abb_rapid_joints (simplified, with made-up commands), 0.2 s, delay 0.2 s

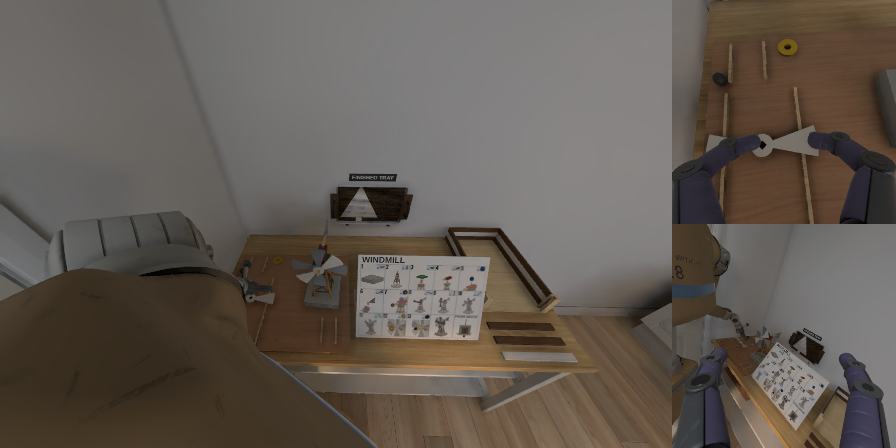R joints 42 56 -15 84 -84 53 104, 382 -259 546, 5 100 -7, 95 -3 30, 126, tips 0 -74 146, 0 74 147. L joints -20 4 59 84 -30 -37 109, 170 616 82, 40 37 -84, 69 -73 1, 48, tips 0 33 130, 0 -32 130. Torso joints 696. Base. Head 48 41. Camera 69 62 814, 50 56 -66, 74 -67 0
T_ROB_R: MoveAbsJ [41.6,56.3,-15.0,83.9,-83.6,52.5,103.9], v10, fine, tool0;
T_ROB_R: g_MoveTo 126.1;
T_ROB_R: Set_thumb [0.0,-74.4,146.1];
T_ROB_R: Set_index [0.0,73.6,146.7];
T_ROB_L: MoveAbsJ [-19.8,4.1,59.0,83.9,-30.2,-37.2,109.1], v10, fine, tool0;
T_ROB_L: g_MoveTo 48.3;
T_ROB_L: Set_thumb [0.0,32.7,129.8];
T_ROB_L: Set_index [0.0,-32.2,130.5];
Set_torso [695.8];
Set_base [0.0,0.0,0.0];
Set_head [48.0,40.9];

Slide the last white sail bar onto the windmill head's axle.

T_ROB_L: MoveAbsJ [-13.6,-3.9,54.7,87.7,4.3,-42.3,105.9], v200, fine, tool0;
T_ROB_L: g_MoveTo 48.2;
T_ROB_L: Set_index [0.0,-32.3,130.4];
Set_base [0.1,-0.1,0.0];
